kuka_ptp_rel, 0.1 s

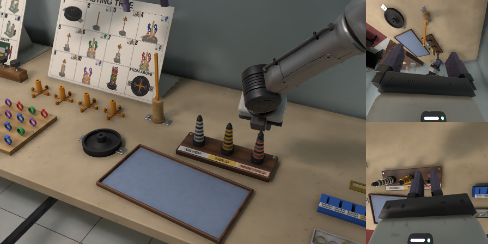R joints -26 58 -58 106 -49 -46 -69, 123 -350 135, 58 -2 -81, -3 -100 0, 17. L joints 23 20 -62 118 46 -102 117, 279 13 319, -20 -18 -96, 67 -74 0, 94. Torso joints 728. Base. Camera -669 -430 670, 77 27 -57, 34 -94 0

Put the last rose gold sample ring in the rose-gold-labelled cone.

R: PTP_REL {A1 0.97, A2 0.22, A3 -0.52, A4 0.06, A5 3.11, A6 0.61, A7 -1.89}
R: GRIP(14.5)
